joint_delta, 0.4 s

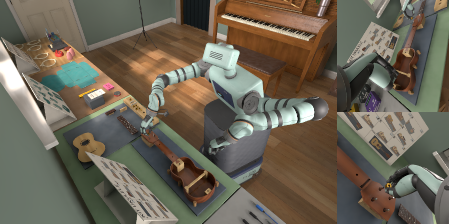R joints 100 34 -56 81 82 -96 79, 672 5 116, -1 0 -100, 97 25 -1, 7, tips 13 28 104, 21 48 105, 5 46 104. L joints 61 131 -36 124 135 -51 17, 472 355 202, 0 0 -100, -94 34 0, 0, tips 18 -37 68, 15 -41 105, 5 -37 62. Torso joints 91. Base. Camera 885 832 1003, -29 -69 -66, -90 44 -7

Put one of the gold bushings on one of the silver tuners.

R502495497497496497510493t502506499i498494498m501500500 Lt501500500i500500500m500500500 B500500500
